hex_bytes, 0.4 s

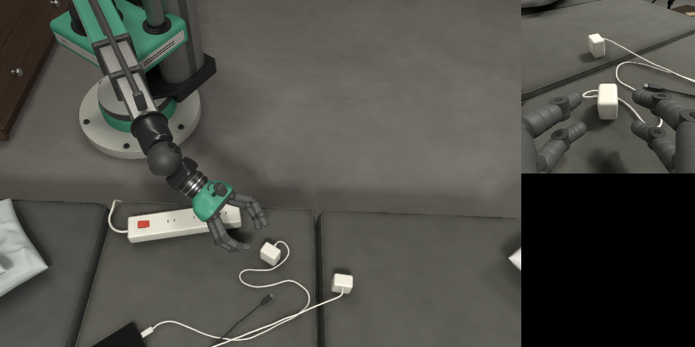R -20 828 411, 73 49 -47, -54 0 -84, 49, tips 18 -33 146, 18 32 147, -18 32 147, -18 -32 147. Camera 893, 0 82 57, 100 0 0

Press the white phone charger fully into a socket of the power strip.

7F77F989B7E879B80C9C2800800800800800800800800800800800800
